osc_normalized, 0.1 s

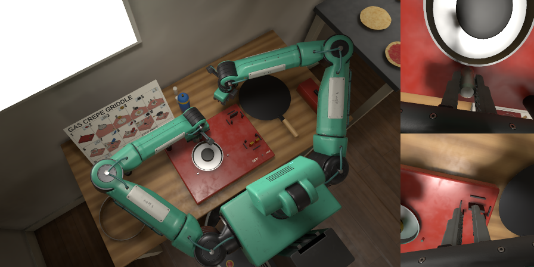R 525 -120 191, 0 0 -100, 38 -93 0, 15. L 477 58 94, 0 0 -100, 0 100 0, 21. Base. Camera 74 235 1280, 33 -16 -93, -52 -85 -4

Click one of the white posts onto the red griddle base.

[0.003, 0.000, -0.001, 0.000, 0.000, 0.000, 0.73, 0.003, 0.000, 0.018, 0.000, 0.000, 0.000, 1.00, 0.000, 0.000, 0.000]
